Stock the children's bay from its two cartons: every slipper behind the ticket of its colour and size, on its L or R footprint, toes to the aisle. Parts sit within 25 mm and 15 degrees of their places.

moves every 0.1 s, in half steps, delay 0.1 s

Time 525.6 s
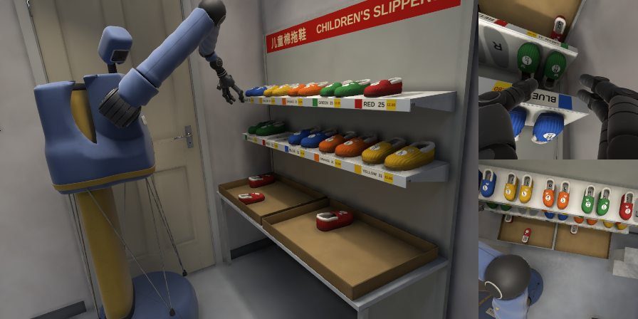C514 R494529731535587536428501569071t500453676i515546678m485546678e479425597

R498558474498460503500e553546444
R500560476498460503500e551548448
R499562473498462503500e546548451
R499558473498462503500
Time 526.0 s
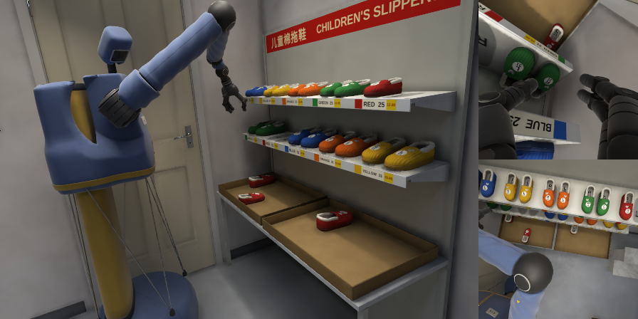C514 R494542725522588542411501546071t500453676i515546678m485546678e489434586

R499560473496460502500
R498558474496460502500
R498558474496462502500e532544468
R498558474496462502500e527540472
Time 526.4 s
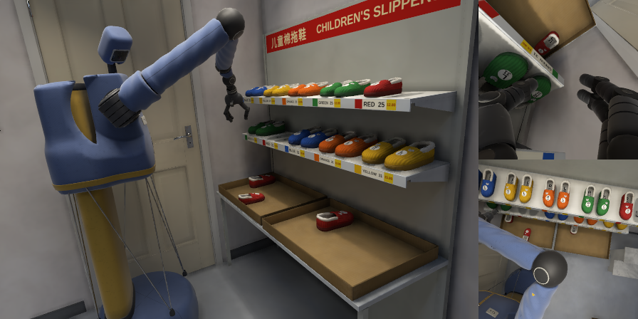C514 R494555719509589544402500518071t500453676i515546678m485546678e496443578

R498558474497460501500e524540475
R500560476497462501500e522538481
R501558474497462501500
R500558476497462501500
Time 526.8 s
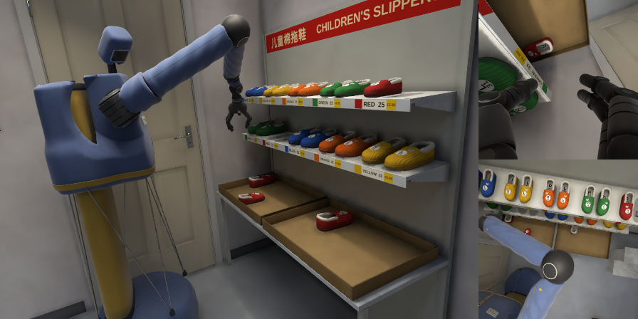C514 R494568713495590543401500489071t500453676i515546678m485546678e500450574

R498560474496462499500
R500558476496462499500
R498558474496460499500e510524510
R498558474497460498500e507520515
